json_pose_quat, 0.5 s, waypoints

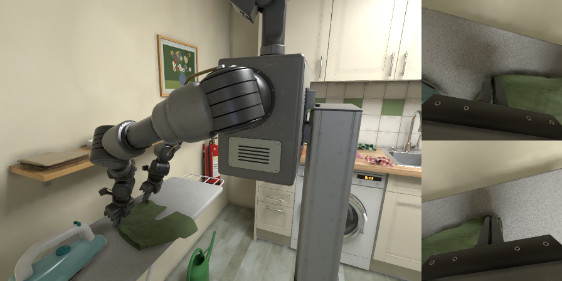R 670 -140 911, 50 -1 -86, -1 -100 0, 3. L 647 63 897, 37 -5 -93, -3 -100 4, 6. Base. Camera -75 643 1451, 42 -88 -23, -90 -43 -1
{"right": {"position": [0.670, -0.140, 0.911], "rotation": [0.003, 0.965, -0.003, 0.261], "gripper": 0.003}, "left": {"position": [0.647, 0.063, 0.897], "rotation": [0.023, 0.981, -0.011, 0.190], "gripper": 0.006}, "base": [0.000, 0.000, 0.000]}

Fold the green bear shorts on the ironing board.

{"right": {"position": [0.674, -0.140, 0.910], "rotation": [0.004, 0.964, -0.003, 0.265], "gripper": 0.005}, "left": {"position": [0.652, 0.061, 0.905], "rotation": [0.007, 0.979, -0.008, 0.203], "gripper": 0.000}}
